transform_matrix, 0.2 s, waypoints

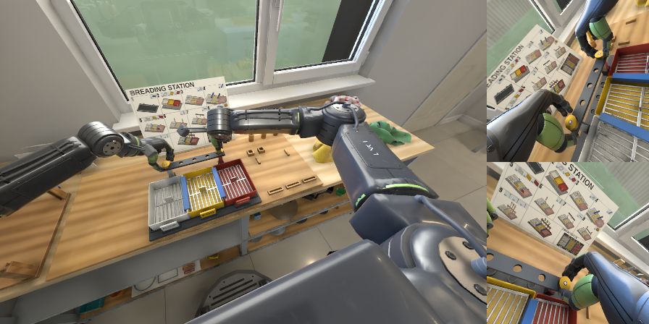R 555 -99 926, 0 0 -100, 98 -19 0, 20, tips 15 30 124, 23 66 125, 7 65 125, -11 43 56, -22 42 51. L 556 103 926, 1 0 -100, -80 60 0, 38, tips 15 -21 124, 23 -73 126, 7 -73 125, -10 -40 66, -21 -39 59. Base. Camera 97 -28 1369, 62 -23 -75, -35 -94 0
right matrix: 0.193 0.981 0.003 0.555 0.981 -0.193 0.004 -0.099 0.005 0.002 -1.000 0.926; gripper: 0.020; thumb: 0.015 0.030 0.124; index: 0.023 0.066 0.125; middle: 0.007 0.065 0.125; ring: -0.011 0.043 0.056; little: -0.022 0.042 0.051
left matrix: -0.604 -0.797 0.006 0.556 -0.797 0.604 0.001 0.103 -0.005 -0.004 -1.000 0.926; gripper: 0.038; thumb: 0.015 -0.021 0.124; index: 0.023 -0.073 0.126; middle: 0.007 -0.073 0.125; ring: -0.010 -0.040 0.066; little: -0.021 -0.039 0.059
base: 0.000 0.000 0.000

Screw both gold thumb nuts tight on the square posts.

right matrix: 0.195 0.981 0.003 0.554 0.981 -0.195 0.005 -0.098 0.005 0.002 -1.000 0.926; gripper: 0.019; thumb: 0.015 0.029 0.124; little: -0.022 0.042 0.050
left matrix: -0.604 -0.797 0.007 0.556 -0.797 0.604 0.002 0.103 -0.005 -0.004 -1.000 0.926; gripper: 0.031; thumb: 0.015 -0.025 0.123; index: 0.023 -0.070 0.125; middle: 0.007 -0.071 0.125; ring: -0.010 -0.040 0.065; little: -0.021 -0.039 0.058
